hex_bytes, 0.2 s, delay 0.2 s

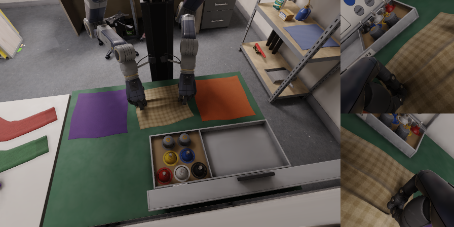R -130 626 447, 7 100 0, 23 -1 -97, 0, tips 14 40 121, 23 44 123, 5 52 120, -10 43 56, -22 42 51. L 46 625 469, -7 100 -3, -2 3 100, 0, tips 14 -38 122, 22 -43 123, 5 -51 122, -10 -43 56, -22 -42 51. Base. Camera 638, -1 84 54, 100 1 0

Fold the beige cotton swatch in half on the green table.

80380F7A3800800800FFF8008008008008008008008008008008008008008008008057FE7A3800800800FFF800800800800800800800800800800800800800800800800800800
